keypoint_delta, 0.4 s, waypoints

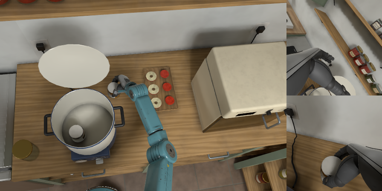R -61 1141 501, -51 86 -9, 0 10 100, 58, tips 15 11 125, 21 83 126, 4 85 125. L -385 534 184, 59 20 79, 77 -42 -47, 96, tips 15 12 123, 21 -106 124, 4 -106 125. Camera 1240, 7 92 38, 100 -8 0

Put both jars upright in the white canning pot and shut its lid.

R516408473496501521501498490t502520497i500488499m500492499 L500500500
